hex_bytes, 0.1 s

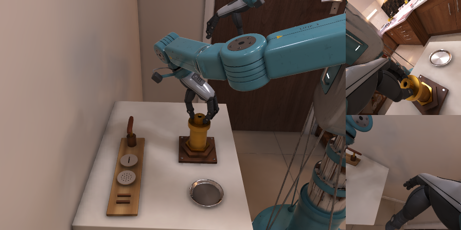R 183 366 973, 0 100 0, -90 0 44, 96, tips 15 -13 123, 21 106 124, 4 106 125. L 87 517 721, 1 100 1, -92 1 39, 25, tips 16 -26 124, 23 -67 125, 6 -66 125. Base. Camera 657, 1 58 81, 100 -1 0

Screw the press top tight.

8008008008008008000008008008008008008008008008007FC8007FE8077FD7E7BA18068138028017EF8028007EF803800800800
